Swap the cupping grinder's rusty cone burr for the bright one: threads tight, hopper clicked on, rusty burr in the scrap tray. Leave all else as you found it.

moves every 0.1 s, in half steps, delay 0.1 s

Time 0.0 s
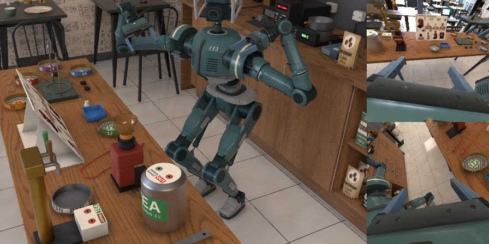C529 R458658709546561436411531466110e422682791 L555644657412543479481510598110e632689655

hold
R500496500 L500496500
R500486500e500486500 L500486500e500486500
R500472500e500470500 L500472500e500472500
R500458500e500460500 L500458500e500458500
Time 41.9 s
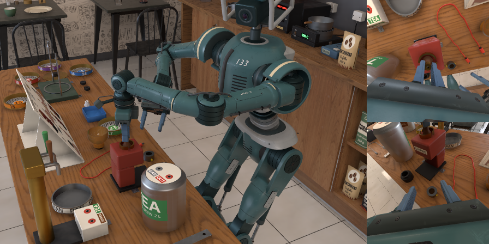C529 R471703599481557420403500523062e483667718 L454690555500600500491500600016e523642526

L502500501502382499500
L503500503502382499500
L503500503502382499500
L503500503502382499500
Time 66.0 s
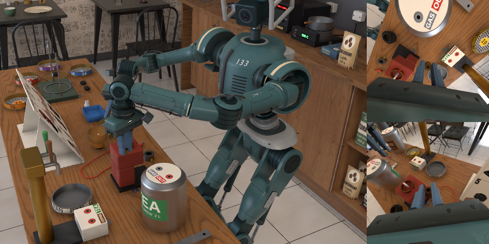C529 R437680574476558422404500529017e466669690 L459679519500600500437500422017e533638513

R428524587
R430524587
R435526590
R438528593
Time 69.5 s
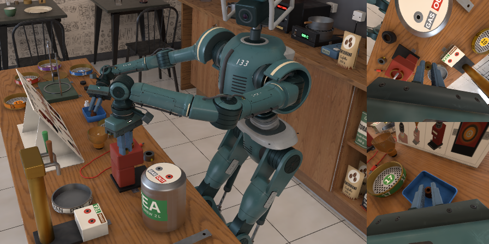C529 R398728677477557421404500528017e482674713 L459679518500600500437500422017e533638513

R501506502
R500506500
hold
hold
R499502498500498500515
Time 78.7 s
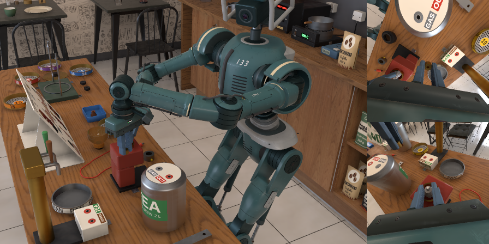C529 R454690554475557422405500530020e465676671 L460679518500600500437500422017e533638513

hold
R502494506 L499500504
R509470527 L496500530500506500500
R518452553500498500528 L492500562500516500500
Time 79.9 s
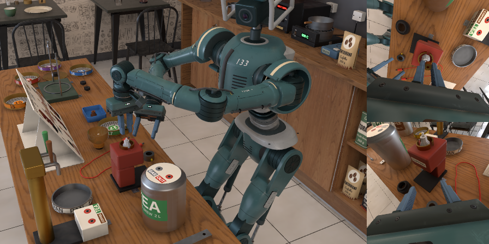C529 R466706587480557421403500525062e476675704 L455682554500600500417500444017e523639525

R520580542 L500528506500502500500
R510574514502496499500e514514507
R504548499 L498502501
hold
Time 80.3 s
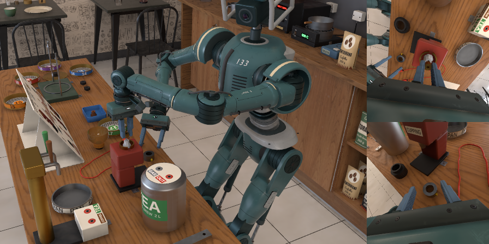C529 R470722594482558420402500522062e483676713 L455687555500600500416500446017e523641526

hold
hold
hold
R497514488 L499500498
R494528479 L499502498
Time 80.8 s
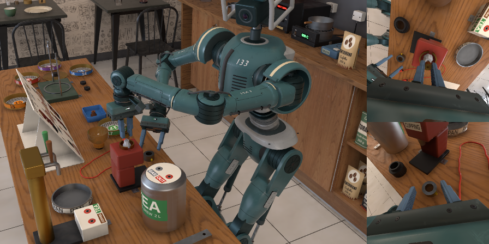C529 R470723594482558420402500522062e483677712 L454687555500600500416500446017e523641526

R494530479 L499506498
R496522485 L500512500
L502514499
R499504498 L502514499
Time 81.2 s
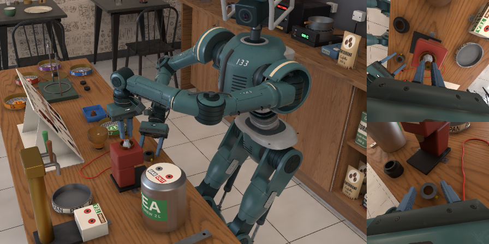C529 R469727591482558421402500522062e483682708 L454688555500600500416500446017e523642526

L500508500
R500500500
hold
hold
R500500500500500500460
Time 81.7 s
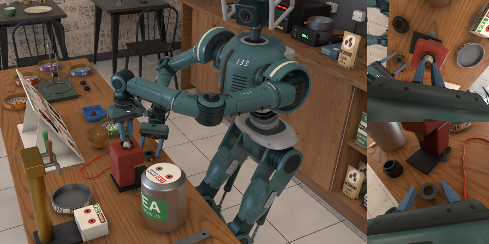C529 R469728590482558421402500522062e483682708 L454689555500600500416500446017e523643526

R500500500500500500460
R500500500500500500460
R500500500500500500460
R500500500499500498490
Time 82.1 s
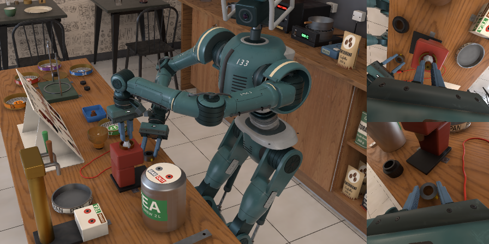C529 R469728590482558421402499522043e483682708 L454689555500600500416500446017e523643526

R500500500499500498490
R498500501500500500490 L499504498500524500500
L499504498500568500500
L499504498498604501500
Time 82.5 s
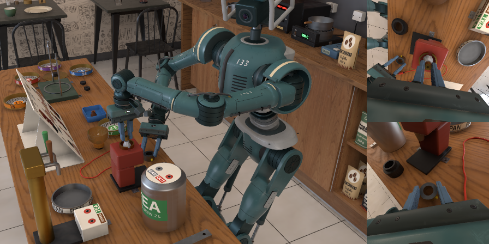C529 R469728590482558420402500522042e483682708 L454689555500600500410500456017e523643526

R499500498 L500504500498616501500
L500504500500618500500
L500504500500620500500
R500500500 L500504500500620500500
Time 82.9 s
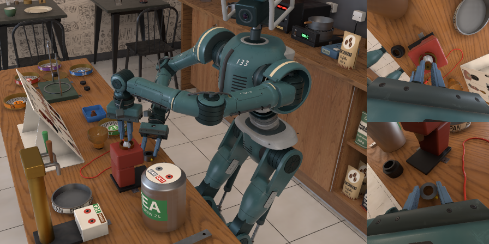C529 R469728590482558420402500522042e483682708 L454689555500600500406500534016e523642526

L500506500500618500500
L500506500501618502500
L502504499501620502500
L502504499498620501500
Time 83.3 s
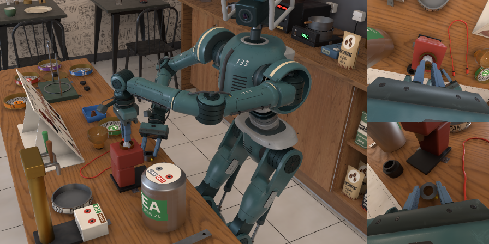C529 R469728590482558420402500522042e483682708 L454690555500600500453500588016e523642526

L502504499498618501500
L501506498500618500500
L501504498500620500500
L501504498498620501500
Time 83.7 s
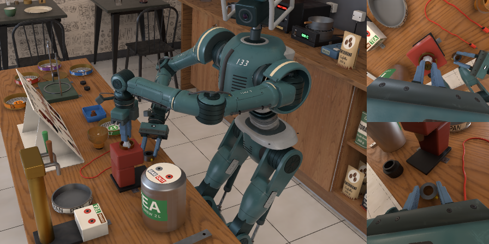C529 R469728590482558420402500522042e483682708 L454690555500600501544500590016e523641526

L501504498498618501500
L501504498498618501500
L501504498498618501500
L501504498498620501500
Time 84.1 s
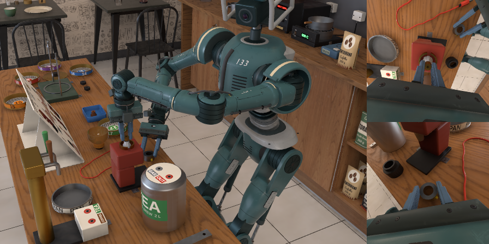C529 R469728590482558420402500522042e483682708 L454690555500600501596500527016e523641526

L499504498498620501500
L499504498498618501500
L499504498498618501500
L499504498498618501500
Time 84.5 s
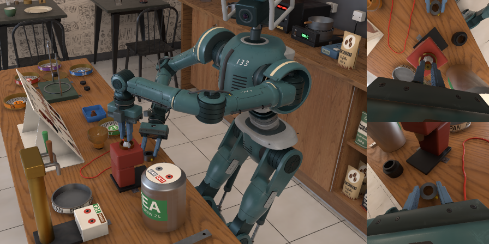C529 R469728590482558420402500522042e483682708 L454690555500600500590500456016e523641526

L499504498498620501500
L499504498498620501500
L499504498498618501500
L499504498498594501500
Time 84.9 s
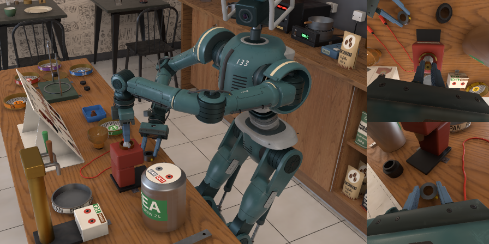C529 R469728590482558420402500522042e483682708 L454690555500600500517500401016e523640526

L499504498500550500500
hold
hold
hold
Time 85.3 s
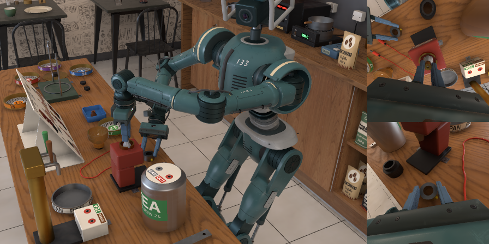C529 R469728590482558420402500522042e483682708 L454690555500600500485500401016e523640526

R500470500 L499504498500454500510
R500438500 L499504498500408500500
R500414500e479462508 L500502500500384500500
R500408500e479460506 L501500502502382499500
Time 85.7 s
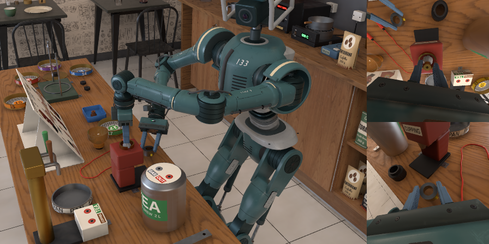C529 R469720590482558421402500522042e482680709 L454690555500600500526500403026e523641526

R500414500e482464503 L501498502502382499500
R500430500e486470502 L500498500502384499500
R500460500 L500500500500384500500
L500500500500382500500
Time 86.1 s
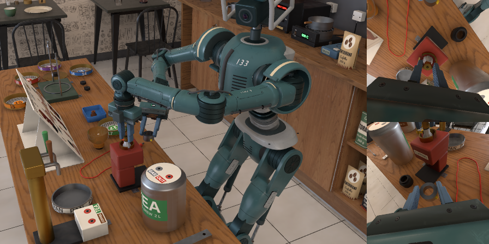C529 R469704590482558420402500522042e478672709 L454690555500600500589500454026e523641526

L500500500500382500500
R499500498 L500498500502382499500e498510501
L500500500502384499500
L500502500502384499500
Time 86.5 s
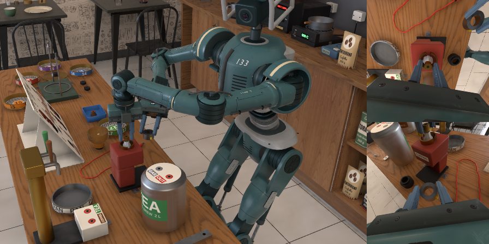C529 R469703590482558420402500522042e478671709 L454690555500600500593500536026e523641526

L500500500500382500500
L500498500500382500500
L500498500500382500500
L500500500502384499500
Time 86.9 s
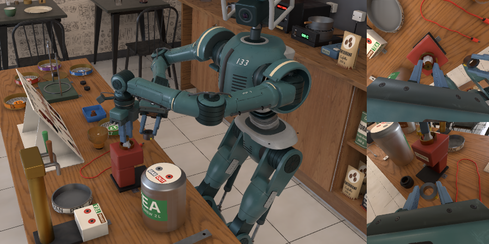C529 R469703590482558420402500522042e478671709 L454690555500600500536500593026e523642526

L501500502502384499500
L500500500500382500500
L500500500499382498500
L500500500502382499500
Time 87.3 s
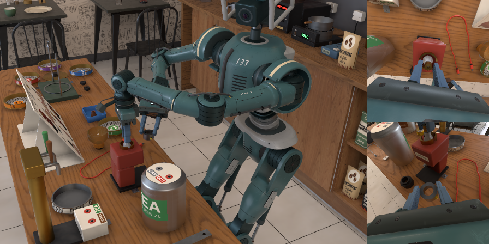C529 R469703590482558420402500522042e478671709 L454690555500600500455500589026e523643526

L500500500502384499500
L500498500500384500500
L500500500499382498500
L500500500500390500500
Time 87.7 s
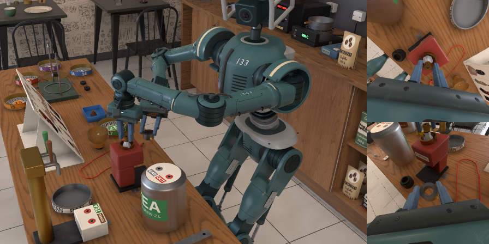C529 R469703590482558420402500522042e478671709 L454690555500600500404500527026e523643526

L500500500500430500500
L500500500500472500500
hold
L500500500500500500474
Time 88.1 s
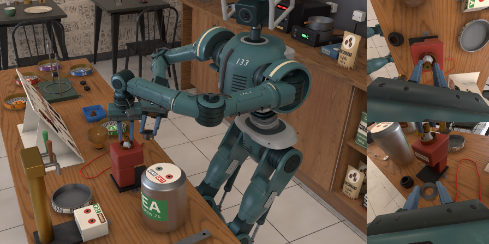C529 R469703590482558420402500522042e478671709 L454690555500600500401500485026e523643526

hold
hold
hold
L500500500500508500500
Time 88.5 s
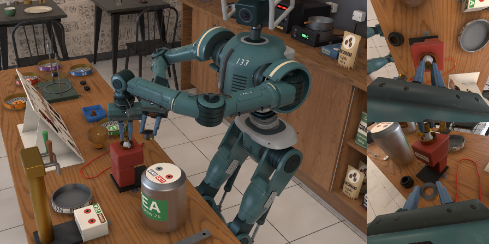C529 R469703590482558420402500522042e478671709 L454690555500600500401500485016e523643526

L500500500500546500500
L500500500500588500500
L500500500500612500500
L500500500500618500500
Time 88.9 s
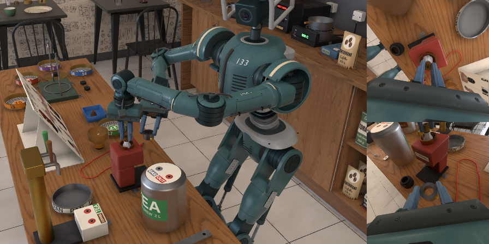C529 R469703590482558420402500522042e478671709 L454690555500600500404500526016e523643526

L500500500500618500500
L500500500498618501500
L500500500498616501500
L500500500500616500500
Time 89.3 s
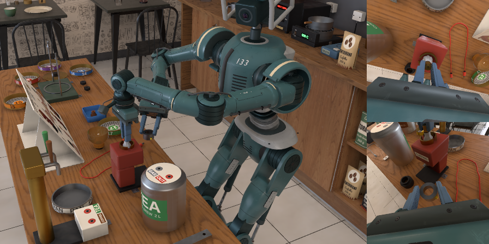C529 R469703590482558420402500522042e478671709 L454690555500600500455500589016e523642526

L500500500500618500500
L500500500500618500500
L500500500500618500500
L499500498501618502500
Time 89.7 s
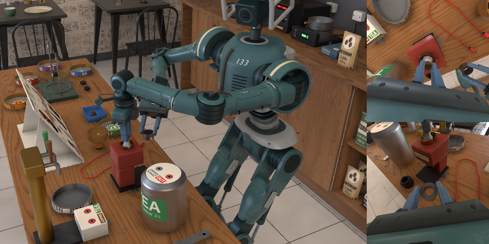C529 R469703590482558420402500522042e478671709 L454690555500600500536500593016e523642526

L499500498501618502500
L499500498499618502500
L499500498498618501500
L499500498498616501500
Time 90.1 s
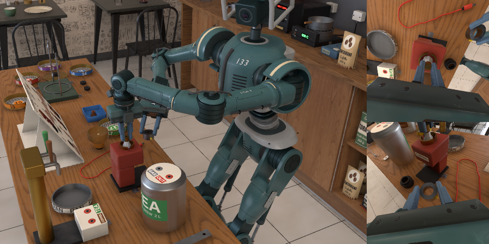C529 R469703590482558420402500522042e478671709 L454690555500600500594500535016e523641526

L499500498498616501500
L499500498498618501500
L499500498499618502500
L499500498499618502500
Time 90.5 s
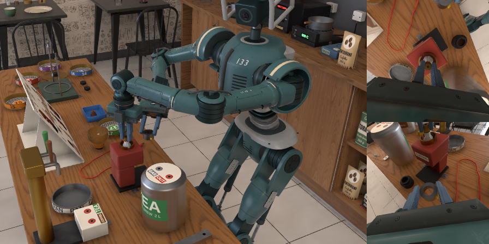C529 R469703590482558420402500522042e478671709 L454690555500600500589500454016e523641526

L499500498498618501500
L499500498498618501500
L499500498500618500500
L499500498500610500500
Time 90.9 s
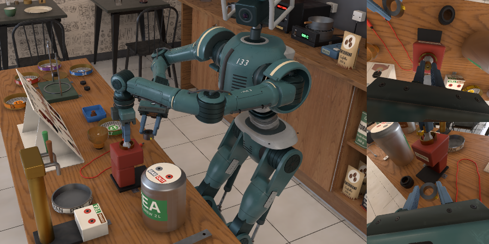C529 R469703590482558420402500522042e478671709 L454690555500600500525500403016e523640526

L499500498501570502500
L500500500501528502500
hold
hold
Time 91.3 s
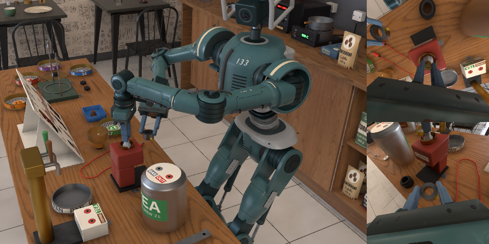C529 R469703590482558420402500522042e478671709 L454690555500600500484500401016e523640526

L499500498500452500510
L499500498500406500500
L500500500500384500500
L501500502500384500500
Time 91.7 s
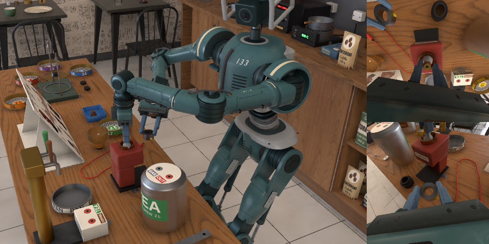C529 R469703590482558420402500522042e478671709 L454690555500600500525500403026e523640526

L501500502500384500500
L501500502502382499500
L500500500502382499500
L500500500502382499500
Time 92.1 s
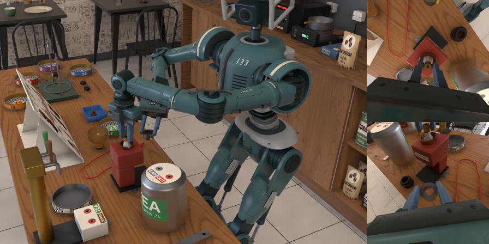C529 R469703590482558420402500522042e478671709 L454690555500600500583500445026e523640526

L500500500500382500500e500508500
L500500500500382500500
L500500500500384500500
L500500500500384500500
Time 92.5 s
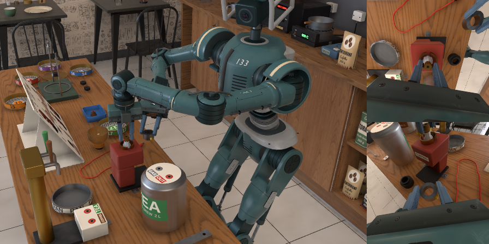C529 R469703590482558420402500522042e478672709 L454690555500600500594500535026e523642526

L500500500502382499500
L500500500502382499500
L500500500500382500500
L500500500500382500500
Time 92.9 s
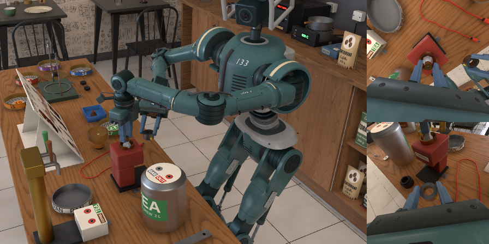C529 R469703590482558420402500522042e478672709 L454690555500600500537500593026e523642526

L500500500500382500500
L500500500502382499500
L500500500502384499500
L500500500502384499500
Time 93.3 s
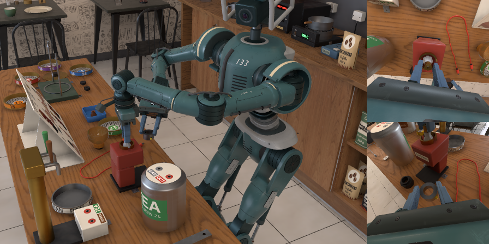C529 R469703590482558420402500522042e478672709 L454690555500600500455500589026e523642526

L500500500499382498500
L500500500499382498500
L500500500500382500500
L500500500500390500500
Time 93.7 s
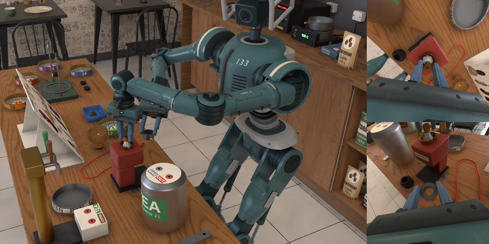C529 R469703590482558420402500522042e478672709 L454690555500600500404500527026e523642526

L500500500500430500500
L500498500500472500500
hold
L500500500500500500474
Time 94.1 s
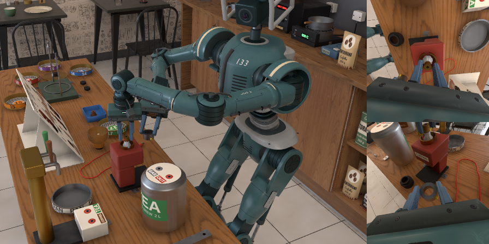C529 R469703590482558420402500522042e478672709 L454690555500600500401500485026e523642526

hold
hold
L500500500
L500500500500508500500
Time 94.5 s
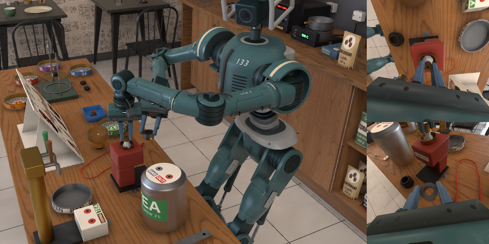C529 R469703590482558420402500522042e478672709 L454690555500600500401500485017e523642526

L500500500500546500500
L500500500500588500500
L500500500500612500500
L500500500500618500500
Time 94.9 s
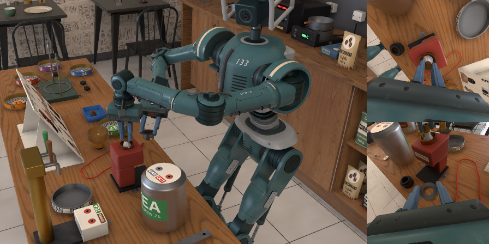C529 R469703590482558420402500522042e478672709 L454690555500600500401500516017e523642526

L500500500500618500500
L500500500501618502500
L500500500501618502500
L500500500500618500500
